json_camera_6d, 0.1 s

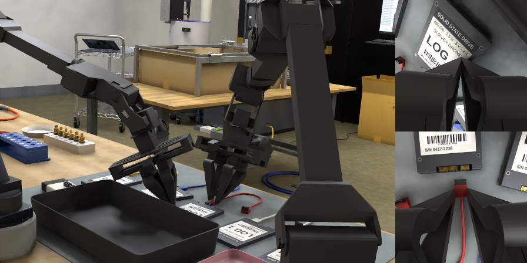R 34 122 1019, -31 95 -9, -75 -18 63, 13. L -44 125 960, 39 91 15, -91 37 18, 0. Camera 1206, 5 -97 -22
{"right": {"position": [0.034, 0.122, 1.019], "rotation": [-0.581, -0.265, -0.769, -0.753, -0.182, 0.632], "gripper": 0.013}, "left": {"position": [-0.044, 0.125, 0.960], "rotation": [-0.106, 0.203, -0.973, -0.913, 0.369, 0.176], "gripper": 0.000}}

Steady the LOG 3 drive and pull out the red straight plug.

{"right": {"position": [0.045, 0.122, 1.022], "rotation": [-0.593, -0.257, -0.763, -0.747, -0.178, 0.641], "gripper": 0.008}, "left": {"position": [-0.044, 0.125, 0.960], "rotation": [-0.106, 0.203, -0.974, -0.913, 0.369, 0.176], "gripper": 0.000}}
